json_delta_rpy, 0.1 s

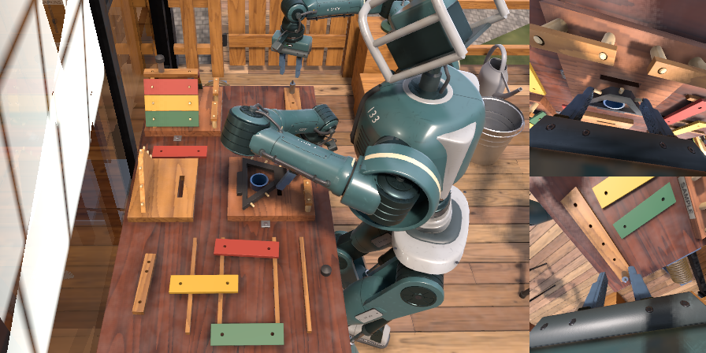R 420 -360 148, 0 0 -100, 100 0 0, 38. L 336 -11 71, 43 16 -89, -35 94 0, 82. Base. Camera 70 951 1098, 21 -66 -72, -95 -33 2

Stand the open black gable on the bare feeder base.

{"left": {"position": {"x": 3.5, "y": 1.2, "z": 7.6}, "rotation": {"roll": -1.2, "pitch": 3.5, "yaw": 0.0}, "grip": 0.66}}
